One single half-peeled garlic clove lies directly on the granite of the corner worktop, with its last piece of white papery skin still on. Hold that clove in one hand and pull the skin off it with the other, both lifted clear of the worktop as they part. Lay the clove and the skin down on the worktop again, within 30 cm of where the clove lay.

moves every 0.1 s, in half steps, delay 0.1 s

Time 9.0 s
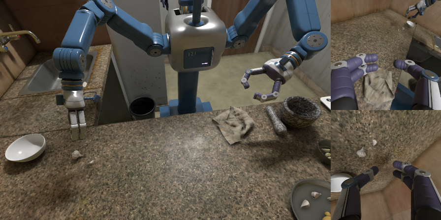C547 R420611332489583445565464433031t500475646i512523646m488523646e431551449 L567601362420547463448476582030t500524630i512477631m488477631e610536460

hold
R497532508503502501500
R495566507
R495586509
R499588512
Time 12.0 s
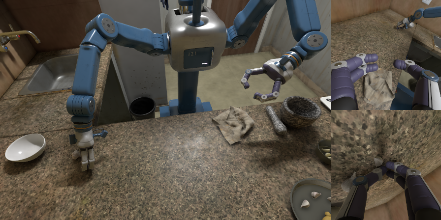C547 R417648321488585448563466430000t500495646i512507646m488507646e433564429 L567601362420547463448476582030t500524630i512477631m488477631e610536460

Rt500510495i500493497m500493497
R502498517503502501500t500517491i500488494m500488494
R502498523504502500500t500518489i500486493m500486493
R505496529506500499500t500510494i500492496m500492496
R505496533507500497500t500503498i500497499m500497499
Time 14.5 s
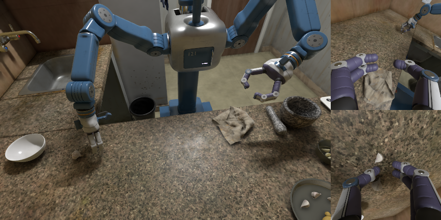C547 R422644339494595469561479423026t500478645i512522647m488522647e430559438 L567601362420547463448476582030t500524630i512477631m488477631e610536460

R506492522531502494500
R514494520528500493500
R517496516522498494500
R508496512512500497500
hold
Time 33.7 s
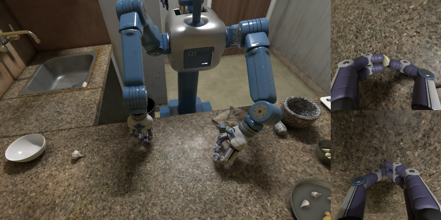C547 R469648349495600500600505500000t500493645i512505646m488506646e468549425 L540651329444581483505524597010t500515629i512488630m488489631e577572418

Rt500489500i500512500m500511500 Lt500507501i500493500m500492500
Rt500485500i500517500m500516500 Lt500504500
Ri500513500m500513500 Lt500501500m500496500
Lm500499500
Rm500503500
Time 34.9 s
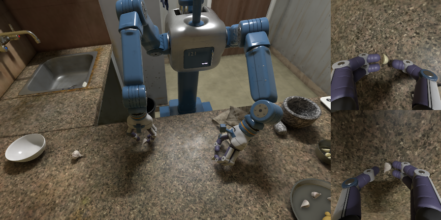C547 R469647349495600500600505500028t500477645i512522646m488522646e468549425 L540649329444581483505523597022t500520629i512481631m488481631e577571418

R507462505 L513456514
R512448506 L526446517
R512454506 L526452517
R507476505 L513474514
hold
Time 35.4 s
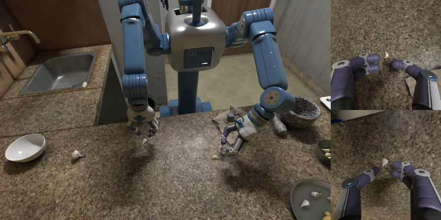C547 R471637350495600500600505500028t500477645i512522646m488522646e470546429 L544639331444581483505524597022t500520629i512481631m488481631e580565422

hold
hold
hold
hold
R498496505
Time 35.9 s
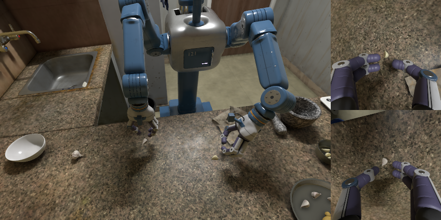C547 R471637350495600500600505500028t500477645i512522646m488522646e470546429 L545638331444581483505524597022t500520629i512481631m488481631e580565422

hold
hold
hold
R515500495500496496500t500504500i500496500m500496500 L520486508499492498500
R532502487500490491500 L544476508500484496500
R544502481500484487500t500504500i500496500m500496500 L560470509502478495500
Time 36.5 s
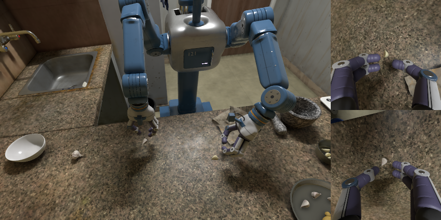C547 R473637349496600500600504501027t500477645i512522646m488521646e471546429 L546637331445581482503524597022t500520629i512481631m488481631e580563423

R553504477499480485500t500504500i500496500m500496500 L570466511502474495500
R563506474498476483500t500504500i500496500m500496500 L574462515501472493500
R571508472497474479500t500504500i500496500m500496500 L577458523501470493500
R579508471493472477500t500504500i500496500m500496500 L578456529500468496500
R585506470491470476500t500504500i500496500m500496500 L578456533498468496500
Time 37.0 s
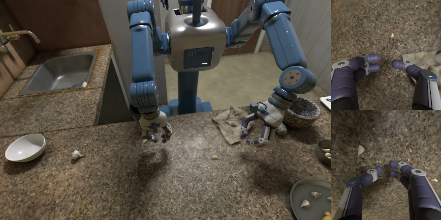C547 R488638341510599501597490521014t500484645i512515646m488515646e478551422 L566628333455584470480523595022t500520629i512481631m488481631e588552432

R593506471490468474500t500504500i500496500m500495500 L576456539499468498500
R593508473490468474500t500504500i500496500m500495500 L567458543500470500500
R597510476489466472500t500504500i500496500m500495500 L560462547500472500500
R597508480486468471500t500504500i500496500m500495500 L551466546498474501500
R592506484484470472500t500504500i500495500m500495500 L544470545498478501500
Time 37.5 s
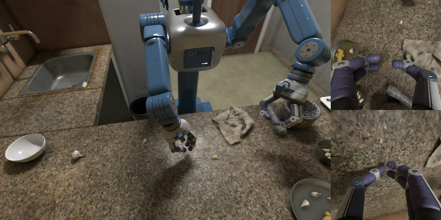C547 R514641332533594500582472550002t500490645i512510646m488509647e487561414 L585617343466584458454524586022t500520629i512481631m488481631e598539448

R589506491485472474500t500504500i500495500 L538472546498480501500
R581506494486474476500t500502499i500498499m500498499 L528476544497482504500
R572506497487478477500t500505498i500496498m500496498 L521482539497484504500
R559504503489482481500t500505498m500495498 L516486532497488504500
R546502504490486485500i500497499m500496499 L511488528499492503500
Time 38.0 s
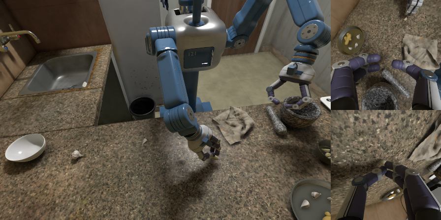C547 R538643328553585500559463572000t500494645i512505646m488504646e494570410 L595611353471582450438525575022t500520629i512481631m488481631e605533463

R528500507493492490500t500502500i500499500m500498500 L506492517
L502496508500498500500
Rm500498499
Rt500502499
hold
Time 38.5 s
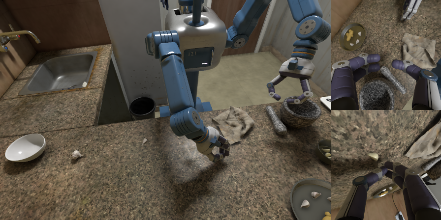C547 R544644328559581500551463577000t500495645i512505646m488504647e496573409 L596610357472581448435524572022t500520629i512481631m488481631e607533467

hold
Ri500498499
hold
R499498507
hold
R499498507
hold
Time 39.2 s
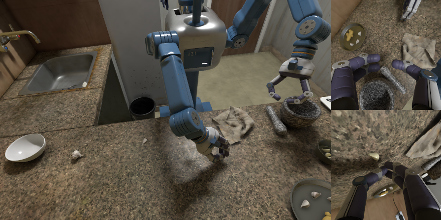C547 R544644327559581500552463577000t500495645i512505646m488504646e495573409 L596610357472581448435524572022t500520629i512481631m488481631e607533467

R500498509
R500500509
R500508509
R499516507
R497516508
R494512510
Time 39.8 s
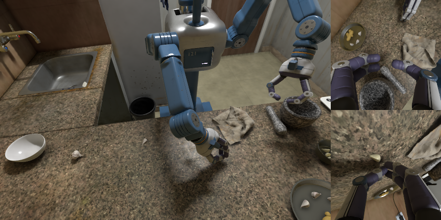C547 R544646327559581500551463577000t500495645i512505646m488504646e495574408 L596610357472581448435524572022t500520629i512481631m488481631e607533467

R487504511
R483500510500500500500
R475498512
R466498512
R457498512499500503500t500503499m500497499
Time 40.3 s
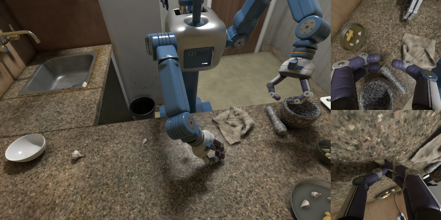C547 R540648327559581500552463577000t500495645i512505646m488504646e493574408 L596610357472581448435524572022t500520629i512481631m488481631e607533467

R451498513t500502499
R448496512
R448498512501500502500
R448498512
R450498511
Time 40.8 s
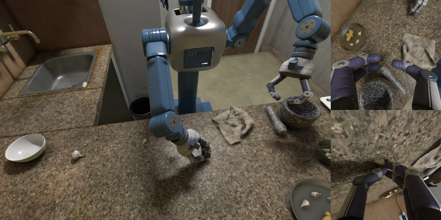C547 R527648328558582500552464577000t500495645i512505646m488504646e486570409 L596610357472581448435524572022t500520629i512481631m488481631e607533467

R450498511499500503500
R450496511
R450498511
R452498510501500502500
R452498510
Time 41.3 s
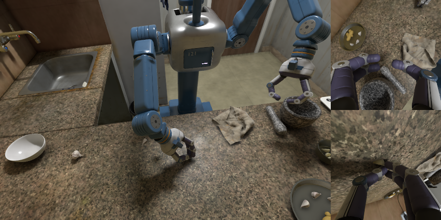C547 R513648330557582499553464577000t500495645i512505646m488504646e477567410 L596610357472581448435524572022t500520629i512481631m488481631e607533467

R450498511499500503500
R448498512499500503500
R450496511
R449496509501502502500
R449498509502500504500
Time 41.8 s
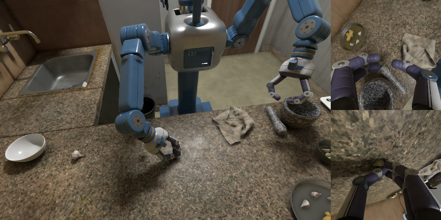C547 R500647331556583499553465577000t500495645i512504646m488504646e468567411 L596610357472581448435524572022t500520629i512481631m488481631e607533467

R450498511500500504500i500499500
R450500511
R450498511
R452498510501500502500
R470498508
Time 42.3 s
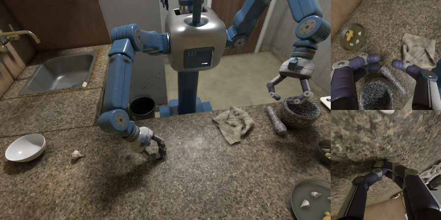C547 R486647332554584500554466577000t500495645i512504646m488504646e460567412 L596610357472581448435524572022t500520629i512481631m488481631e607533467

R490500507m500498499
hold
hold
hold
R498498505
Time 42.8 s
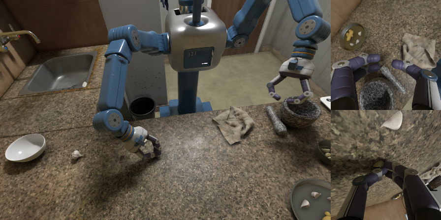C547 R482648333553585500554466577000t500495645i512503646m488504646e458568412 L596610357472581448435524572022t500520629i512481631m488481631e607533467

R500494504t500499500i500502501m500500499
R504486505t500489501i500512502m500511501
R507474505t500478501i500519501m500520501
R503464507t500479500i500524500m500524500
R495452509t500483500m500518500
